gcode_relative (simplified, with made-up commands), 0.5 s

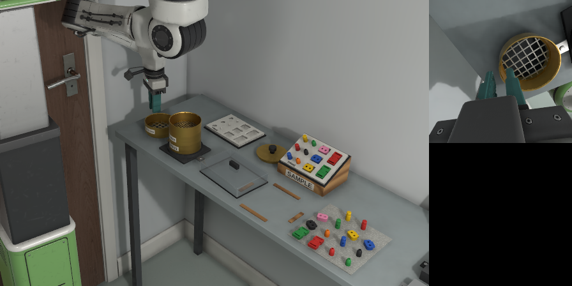R 500 421 70, 0 0 -100, -16 -99 0, 20. Base. Camera -380 -1149 1076, 50 68 -54, 82 -57 4

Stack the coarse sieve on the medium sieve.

G91 G1 X-0.6 Y0.0 Z-32.8
